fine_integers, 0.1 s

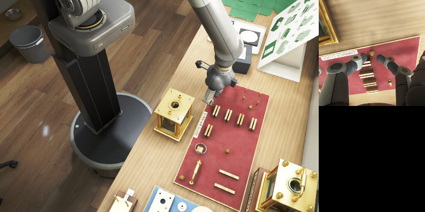R 561 179 61, 0 0 -100, -3 100 0, 24, tips 0 -24 176, 30 124 158, 0 23 178, -30 122 159. Base. Camera 799 -410 885, -38 41 -83, 75 66 -1
56099,17892,6110,506,-31403,4,2370,0,-2443,17561,3034,12367,15799,0,2256,17789,-3034,12231,15918,0,0,0

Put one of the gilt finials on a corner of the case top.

56122,17908,4750,493,-31406,6,2455,0,-2492,17575,3034,12478,15724,0,2296,17801,-3034,12490,15662,-6,-1,-2
